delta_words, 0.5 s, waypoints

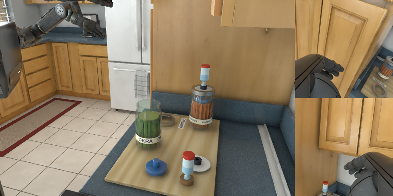R -152 18 733, 39 67 63, 90 -43 -11, 81, tips 13 -10 103, 18 89 104, 3 90 105, -11 90 102, -24 88 86. L -252 149 1172, 38 60 -70, -82 -13 -56, 81, tips 13 10 103, 18 -89 104, 3 -89 105, -11 -90 102, -24 -88 86. Base. Camera 509, 0 38 93, 100 0 0

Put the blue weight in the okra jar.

R left 1 away 3 tipaway 0 L left 1 away 2 tipaway 0 B502484527
